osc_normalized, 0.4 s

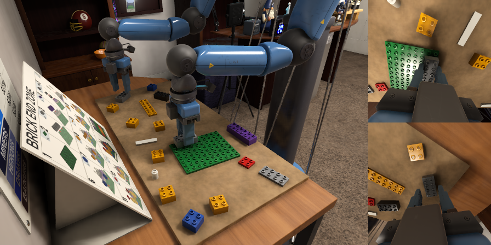R 558 -282 61, -1 0 -100, 63 -78 0, 43. L 503 120 42, 0 0 -100, -12 -99 0, 30. Base. Camera 776 605 446, -41 -74 -54, -86 51 -4

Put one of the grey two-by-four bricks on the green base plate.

[0.000, 0.000, 0.002, 0.000, 0.000, 0.000, 0.08, -0.006, 0.004, -0.115, 0.000, 0.000, 0.000, 1.00, 0.000, 0.000, 0.000]
